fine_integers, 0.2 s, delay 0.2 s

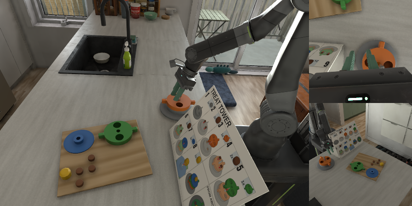R 437 -170 144, 35 9 -93, 23 -97 -1, 29. Base. Camera 559 536 697, -3 -76 -65, -100 0 5
43671,-16971,14399,-30201,-3449,-5586,2944,0,0,0

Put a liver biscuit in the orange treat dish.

51934,-10382,14187,-29299,-5281,-6265,3844,-6,0,1
